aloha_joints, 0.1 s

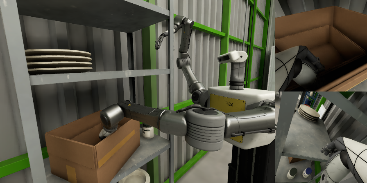R joints 15 129 61 92 129 -110 44, 293 -359 624, 8 7 -99, 100 2 8, 104, tips 9 -10 133, 25 112 135, 7 113 135, -11 113 131. L joints 91 27 -74 69 108 -58 21, 710 -100 103, -41 -20 -89, -70 70 17, 5, tips 16 -34 134, 25 -54 134, 6 -55 135, -11 -54 130. Torso joints 886. Camera 747 580 479, -24 -96 -16, -97 24 -4
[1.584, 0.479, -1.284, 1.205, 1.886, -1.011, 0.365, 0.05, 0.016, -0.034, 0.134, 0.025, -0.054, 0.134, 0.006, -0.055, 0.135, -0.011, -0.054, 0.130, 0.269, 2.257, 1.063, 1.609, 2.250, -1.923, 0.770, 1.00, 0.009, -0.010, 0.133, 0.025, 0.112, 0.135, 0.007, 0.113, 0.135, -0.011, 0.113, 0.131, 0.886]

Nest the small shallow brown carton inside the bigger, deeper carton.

[1.585, 0.477, -1.284, 1.201, 1.888, -1.015, 0.365, 0.04, 0.016, -0.033, 0.134, 0.024, -0.054, 0.134, 0.006, -0.055, 0.135, -0.011, -0.053, 0.131, 0.269, 2.257, 1.063, 1.609, 2.250, -1.924, 0.770, 1.00, 0.009, -0.010, 0.133, 0.025, 0.112, 0.135, 0.007, 0.113, 0.135, -0.011, 0.113, 0.131, 0.886]
